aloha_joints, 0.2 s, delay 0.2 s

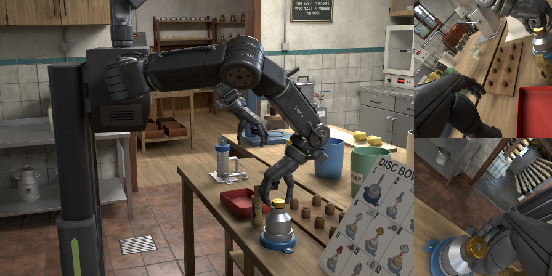R joints 104 31 -146 80 134 -81 -161, 453 -275 117, 1 2 -100, -100 -8 -1, 37, tips 12 14 104, 20 64 105, 5 64 105, -9 34 56, -18 33 50. L joints 80 38 -92 126 45 -70 65, 445 26 202, 0 0 -100, -87 50 0, 60, tips 13 -3 104, 20 -76 105, 6 -75 105, -9 -34 55, -18 -32 50. Torso joints 840. Base. Camera 157 -1349 546, 10 97 -23, 99 -11 -2
[1.395, 0.657, -1.601, 2.197, 0.793, -1.227, 1.137, 0.75, 0.013, -0.003, 0.104, 0.020, -0.076, 0.105, 0.006, -0.075, 0.105, -0.009, -0.034, 0.055, -0.018, -0.032, 0.050, 1.821, 0.537, -2.542, 1.389, 2.340, -1.406, -2.807, 0.45, 0.012, 0.014, 0.104, 0.020, 0.064, 0.105, 0.005, 0.064, 0.105, -0.009, 0.034, 0.056, -0.018, 0.033, 0.050, 0.840, 0.000, 0.000, 0.000]

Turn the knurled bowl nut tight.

[1.395, 0.658, -1.601, 2.196, 0.794, -1.226, 1.136, 0.75, 0.013, -0.003, 0.105, 0.020, -0.076, 0.105, 0.006, -0.075, 0.105, -0.009, -0.034, 0.055, -0.018, -0.032, 0.050, 1.836, 0.509, -2.554, 1.428, 2.257, -1.407, -2.882, 0.45, 0.012, 0.014, 0.105, 0.020, 0.064, 0.105, 0.005, 0.063, 0.105, -0.009, 0.034, 0.055, -0.017, 0.033, 0.050, 0.840, 0.000, 0.000, 0.000]
